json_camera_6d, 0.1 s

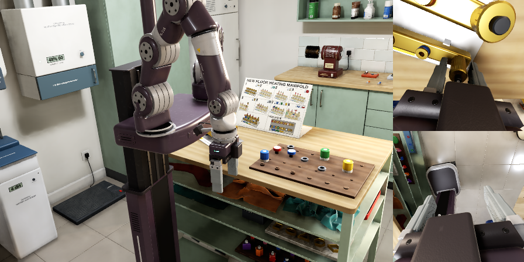R 82 136 974, 6 93 37, -48 35 -81, 94. L 120 -14 1819, 6 93 37, 62 25 -74, 42. Base. Camera 759, -6 -93 -37
{"right": {"position": [0.082, 0.136, 0.974], "rotation": [0.876, 0.130, -0.464, -0.479, 0.350, -0.805], "gripper": 0.094}, "left": {"position": [0.120, -0.014, 1.819], "rotation": [0.779, -0.279, 0.562, 0.624, 0.255, -0.739], "gripper": 0.042}, "base": [0.000, 0.000, 0.000]}

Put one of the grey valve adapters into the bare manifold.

{"right": {"position": [0.082, 0.136, 0.974], "rotation": [0.876, 0.130, -0.464, -0.479, 0.350, -0.805], "gripper": 0.094}, "left": {"position": [0.120, -0.019, 1.817], "rotation": [0.779, -0.279, 0.562, 0.624, 0.254, -0.739], "gripper": 0.042}, "base": [0.000, 0.000, 0.000]}
